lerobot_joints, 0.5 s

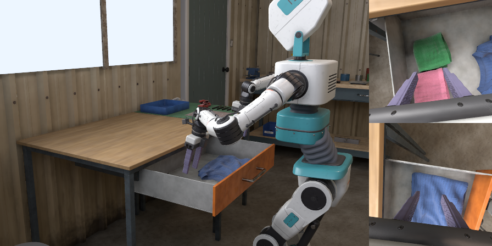R joints 85 53 -98 118 72 -77 -23, 437 -220 814, 18 -1 -98, -98 -1 -18, 60. L joints 39 57 -54 114 53 -83 48, 451 284 753, 24 1 -97, 0 -100 0, 70. Torso joints 316. Base. Camera -344 1608 1303, 52 -83 -22, -85 -53 0
{"right_j1.pos": 84.5, "right_j2.pos": 53.5, "right_j3.pos": -97.6, "right_j4.pos": 117.8, "right_j5.pos": 71.7, "right_j6.pos": -77.3, "right_j7.pos": -23.3, "right_grip.pos": 47, "left_j1.pos": 39.0, "left_j2.pos": 56.9, "left_j3.pos": -53.9, "left_j4.pos": 113.5, "left_j5.pos": 52.8, "left_j6.pos": -82.6, "left_j7.pos": 48.4, "left_grip.pos": 55, "t1.pos": 315.6, "forward.pos": 0.0, "left.pos": 0.0, "turn_left.pos": 0.0}

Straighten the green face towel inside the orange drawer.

{"right_j1.pos": 84.5, "right_j2.pos": 53.5, "right_j3.pos": -97.6, "right_j4.pos": 117.8, "right_j5.pos": 71.6, "right_j6.pos": -77.3, "right_j7.pos": -23.3, "right_grip.pos": 47, "left_j1.pos": 45.5, "left_j2.pos": 48.5, "left_j3.pos": -53.9, "left_j4.pos": 86.1, "left_j5.pos": 64.0, "left_j6.pos": -84.5, "left_j7.pos": 29.0, "left_grip.pos": 37, "t1.pos": 315.6, "forward.pos": -0.2, "left.pos": 0.0, "turn_left.pos": 0.0}
